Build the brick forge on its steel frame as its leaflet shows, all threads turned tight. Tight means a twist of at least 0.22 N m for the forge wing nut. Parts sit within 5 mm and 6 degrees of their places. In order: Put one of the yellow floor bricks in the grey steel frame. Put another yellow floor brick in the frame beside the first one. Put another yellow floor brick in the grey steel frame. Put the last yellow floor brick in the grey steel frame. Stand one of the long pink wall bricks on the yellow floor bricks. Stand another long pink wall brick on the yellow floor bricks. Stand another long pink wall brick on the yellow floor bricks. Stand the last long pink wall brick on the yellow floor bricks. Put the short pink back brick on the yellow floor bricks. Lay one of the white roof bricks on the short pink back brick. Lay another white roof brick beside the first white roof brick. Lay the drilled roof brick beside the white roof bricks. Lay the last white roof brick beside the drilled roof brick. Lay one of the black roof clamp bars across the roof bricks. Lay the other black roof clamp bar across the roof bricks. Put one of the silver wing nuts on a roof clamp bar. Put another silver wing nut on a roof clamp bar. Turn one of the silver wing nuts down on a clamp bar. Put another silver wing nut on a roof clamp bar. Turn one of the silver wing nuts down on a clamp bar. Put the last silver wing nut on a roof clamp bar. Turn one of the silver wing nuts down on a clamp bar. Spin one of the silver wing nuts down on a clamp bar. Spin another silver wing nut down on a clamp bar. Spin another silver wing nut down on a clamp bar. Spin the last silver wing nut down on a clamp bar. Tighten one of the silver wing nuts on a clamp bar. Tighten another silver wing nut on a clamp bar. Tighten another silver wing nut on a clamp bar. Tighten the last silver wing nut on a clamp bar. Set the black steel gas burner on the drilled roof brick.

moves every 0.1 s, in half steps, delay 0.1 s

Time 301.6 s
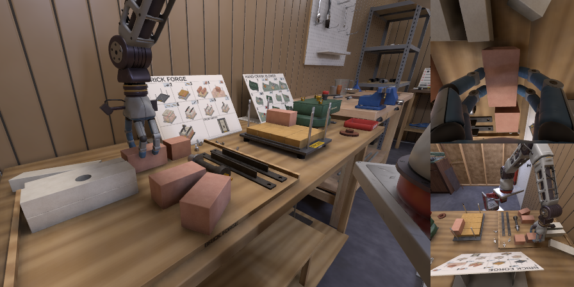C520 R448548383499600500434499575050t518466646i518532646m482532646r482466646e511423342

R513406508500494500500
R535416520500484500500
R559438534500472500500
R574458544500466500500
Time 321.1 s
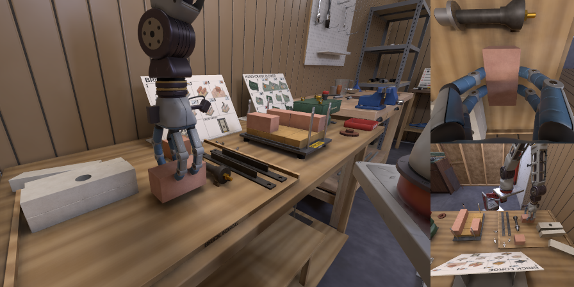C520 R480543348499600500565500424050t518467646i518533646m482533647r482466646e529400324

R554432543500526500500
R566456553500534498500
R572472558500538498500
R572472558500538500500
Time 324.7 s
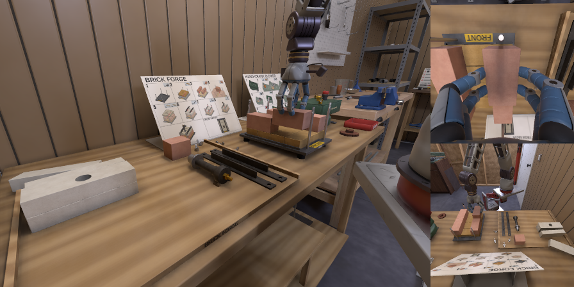C520 R567532419499600500425500433050t518467646i518533646m482533647r482466646e575400355

R500532502
R498522502
R498510502
hold
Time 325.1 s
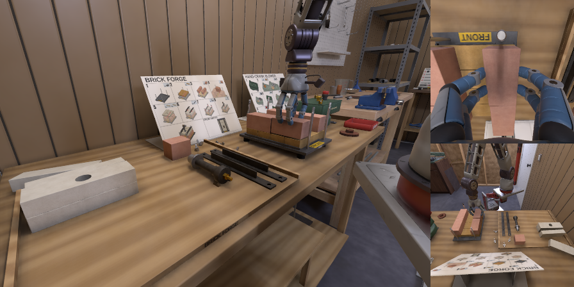C520 R567539419499600500425500433050t518467646i518533646m482533647r482466646e574402358

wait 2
R500502500t500515497i500477494m500477494r500522495
R500504500t501500500i500499500m500499500r500501500
R500500500t500499500i500501500m500501500r500499500
R500492500
R494472499500504500500t499500500
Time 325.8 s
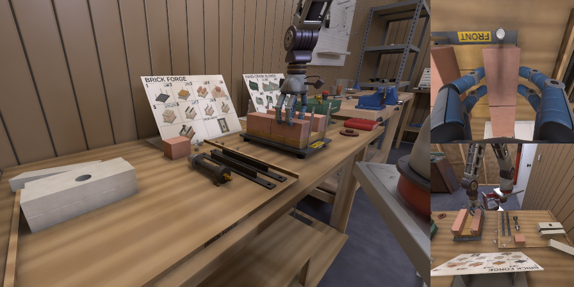C520 R567538419499600500425500433055t519464647i518535647m482535647r482464646e574402358

R484454497500508500500t500499500i500501500m500501500r500499500
R461458494500518500500t500496500i500504500m500504500r500496500
R437472490498530500500t500492500i500508500m500509500r500492500
R423488488498534500500t500490500i500510500m500511500r500490500
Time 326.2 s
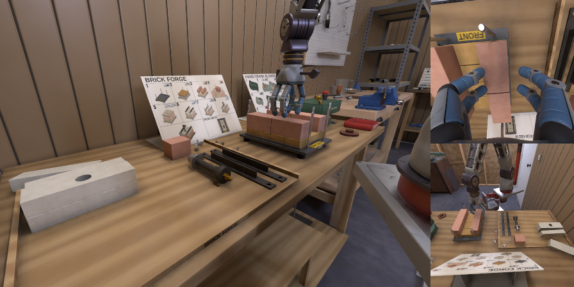C520 R558530418499600500417500444062t518460647i518539647m482538647r482461646e571399352

R423496488500536500500t500489500i500511500m500512500r500489500
R423500488500536502500t500489500i500512500m500511500r500488500
R423500488500536502500m500508500r500492500
R423504490500536502500
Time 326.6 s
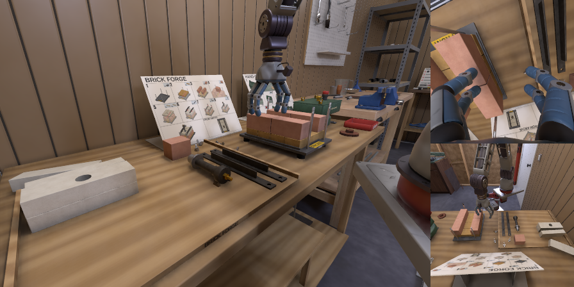C520 R541530415499600500405500469089t518447647i518552647m482552647r482448647e563399351

R425506490500534500500
R425510488500534500500
R423512488500536502500
R425514488500536502500
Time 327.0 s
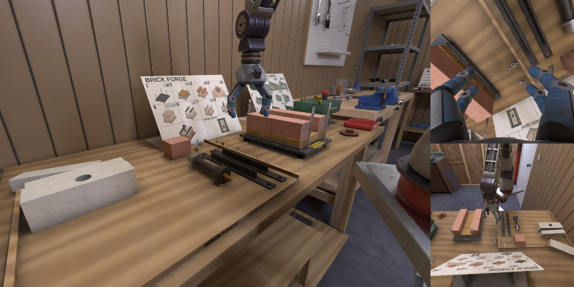C520 R524531413499600501400499495091t518446647i518553647m482553647r482447646e554402351

R425514488500536500500
R423514488500536500500
R423514488500536502500
R425514490500536502500
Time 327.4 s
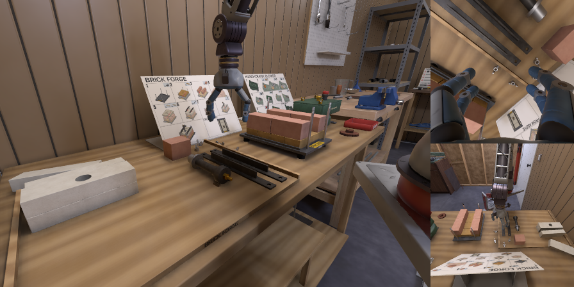C520 R507535410500600500403500522091t518446647i518553647m482553647r482447646e545405352

R425512490500534500500
R423514488500534500500
R423514488500536502500
R425514490500536502500
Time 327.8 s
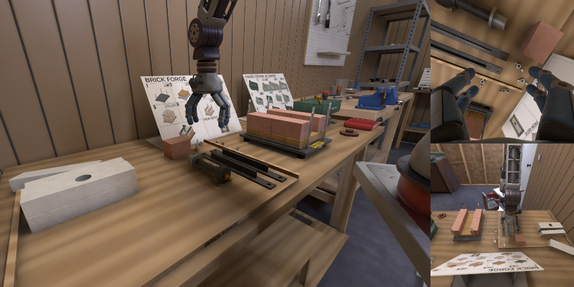C520 R490538408500600500412500548091t518446647i518554647m482553647r482447646e535411353

R425514488500536500500
R425514488500534500500
R429512488500532502500
R442510493500526502500
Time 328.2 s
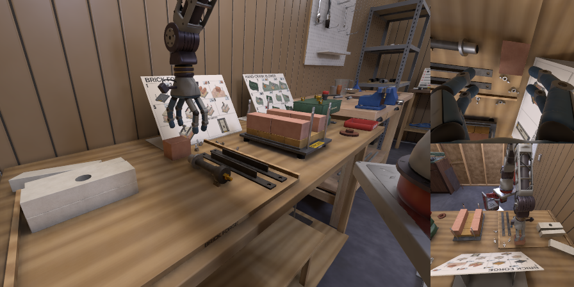C520 R474541405500600500427500569091t518446647i518554647m482553647r482447646e526417353

R459508493500520500500
R480504497
R494500499
R500500500
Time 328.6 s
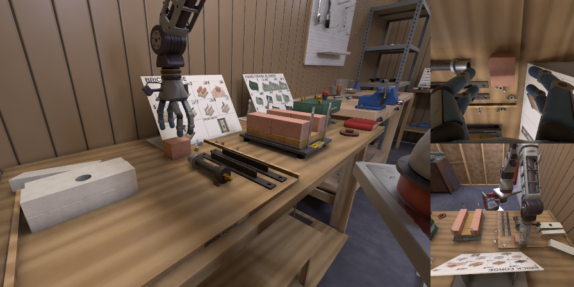C520 R469542404500600500434500575091t518446647i518554647m482553647r482447646e523419352

hold
R500504500t500505500i500499500m500499500r500502500
R500518500t500509500i500495500m500496500r500506500
R500534500502500502500t500511500i500492500m500492500r500509500
R500540500t500509500i500489500m500490500r500511500
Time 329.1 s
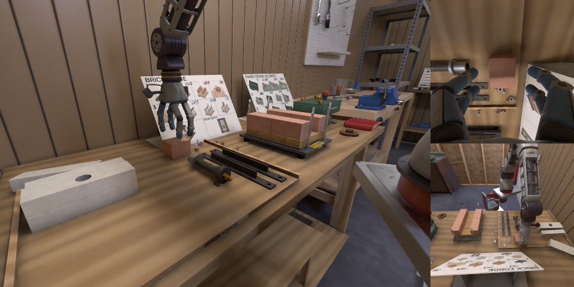C520 R469546404499600500434499575079t518454647i518549647m482550647r482452646e522421353

R500536500i500489500m500489500r500511500
R500528500t500503500i500488500m500489500r500511500
R500514500t500503500i500488500m500489500r500511500
R500504500t500506500i500489500m500489500r500506500
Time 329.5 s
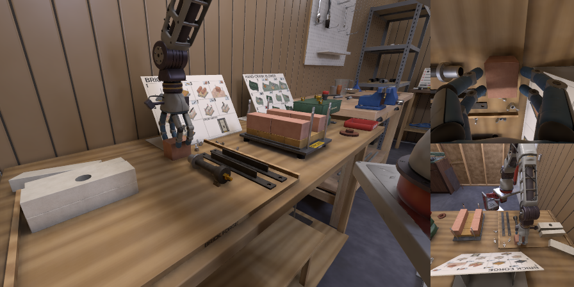C520 R469551404499600501434499575059t518460647i518536647m482537647r482464647e520424355

Rt500509500i500499500m500495500r500499500
Rt500501500i500499500m500498500r500501500
Rt500509498i500483496m500483496r500518497
Rt500520494i500466489m500467489r500534490
Rt500529491i500457482m500457482r500543483
Rt500528491i500459483m500459483
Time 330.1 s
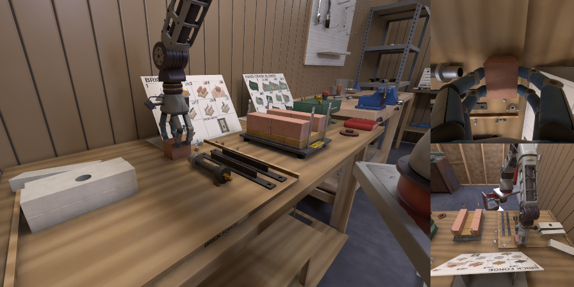C520 R469552404499600501434499575050t518466646i518532646m482532647r482466646e520424355

hold
R502496500
R504474503
R509446508
R531430519
R555428533
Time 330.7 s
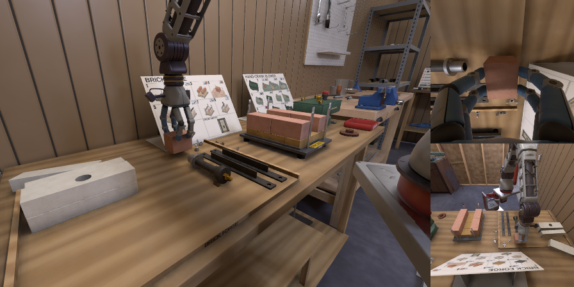C520 R472542406499600501434499575050t518466646i518532646m482532647r482466646e525419353

R572436544
R577446547
R581452550
R581452550
